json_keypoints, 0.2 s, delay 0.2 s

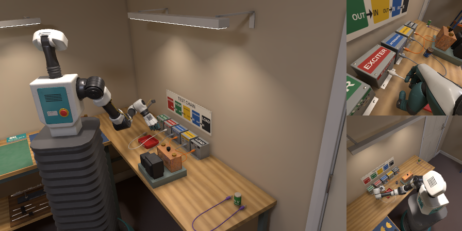R 423 -477 65, 26 -23 -94, -85 -51 -11, 13, tips 18 27 107, 17 67 108, 6 43 74, -10 40 66, -22 39 60. Base. Camera -1406 -560 997, 91 -2 -41, -5 -100 -6
{"arm": {"points": [392.0, -449.4, 177.7, 437.5, -469.1, 67.2, 409.2, -485.9, 63.4], "thumb": [17.8, 27.2, 106.7], "index": [17.3, 67.5, 108.1], "middle": [5.8, 43.3, 74.3], "ring": [-10.3, 40.0, 66.4], "little": [-21.7, 38.7, 59.9]}, "base": [0.0, 0.0, 0.000]}

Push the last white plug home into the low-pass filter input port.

{"arm": {"points": [439.2, -367.4, 153.6, 477.0, -385.3, 39.9, 451.9, -406.8, 39.8], "thumb": [17.7, 27.1, 106.7], "middle": [5.8, 43.3, 74.4], "ring": [-10.3, 39.9, 66.5], "little": [-21.4, 38.8, 60.0]}, "base": [0.0, -0.2, 0.000]}
